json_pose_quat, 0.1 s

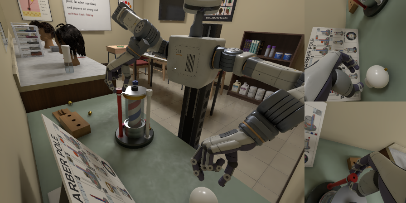R 591 -9 248, 0 1 -100, 76 -65 -1, 17, tips 14 30 124, 25 61 126, 6 62 125, -10 42 56, -22 41 51. L 619 391 134, 36 14 -92, -33 94 1, 33, tips 15 -23 124, 23 -71 125, 6 -71 125, -10 -40 66, -21 -39 59. Base. Camera 932 446 470, -69 -58 -44, -66 75 5
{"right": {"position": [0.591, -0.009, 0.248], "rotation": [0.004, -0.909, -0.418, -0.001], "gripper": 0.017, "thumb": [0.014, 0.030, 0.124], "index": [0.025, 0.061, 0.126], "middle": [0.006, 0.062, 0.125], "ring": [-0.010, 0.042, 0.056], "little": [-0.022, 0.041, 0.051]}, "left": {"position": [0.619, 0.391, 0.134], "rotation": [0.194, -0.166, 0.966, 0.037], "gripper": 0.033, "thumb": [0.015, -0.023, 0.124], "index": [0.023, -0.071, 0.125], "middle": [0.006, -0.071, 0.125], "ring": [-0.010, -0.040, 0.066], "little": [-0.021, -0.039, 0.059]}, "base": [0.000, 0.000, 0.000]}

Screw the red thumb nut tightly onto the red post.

{"right": {"position": [0.591, -0.009, 0.249], "rotation": [-0.001, -0.983, -0.183, -0.003], "gripper": 0.002, "thumb": [0.017, 0.045, 0.120], "index": [0.023, 0.053, 0.123], "middle": [0.006, 0.054, 0.122], "ring": [-0.011, 0.042, 0.056], "little": [-0.021, 0.041, 0.051]}, "left": {"position": [0.619, 0.392, 0.134], "gripper": 0.034, "thumb": [0.016, -0.022, 0.124]}}
